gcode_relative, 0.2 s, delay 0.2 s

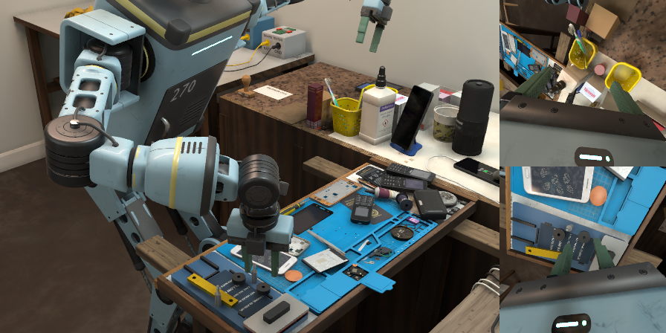R 510 -363 841, -5 17 -98, 96 29 0, 40. L 368 516 1025, -2 -46 -89, 6 89 -46, 110. Base. Camera 945 -1145 1535, -45 76 -47, 86 51 0

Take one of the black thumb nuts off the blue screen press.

T1 G91 G1 X0.2 Y0.2 Z-5.8 A0.3 B0.0 C1.3 S40.0
